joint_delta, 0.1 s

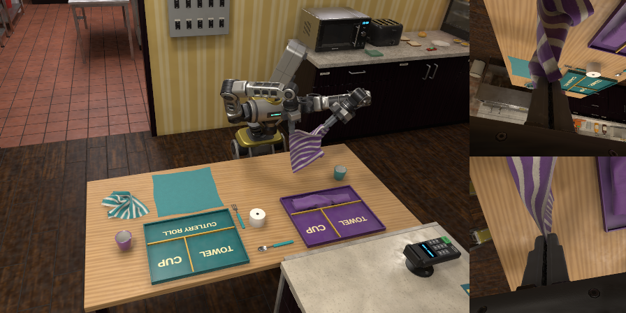R joints 145 20 -115 79 -34 91 -38, 408 -62 286, 0 17 -98, 100 -1 0, 2. L joints 119 52 -86 94 141 -80 -38, 408 116 282, -1 -70 -71, 100 -1 0, 2. Torso joints 290. Base. Camera 1708 -798 1178, -77 27 -58, 30 95 4

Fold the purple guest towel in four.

R484501495474488510478501 L491472496469487498494501 B500500500
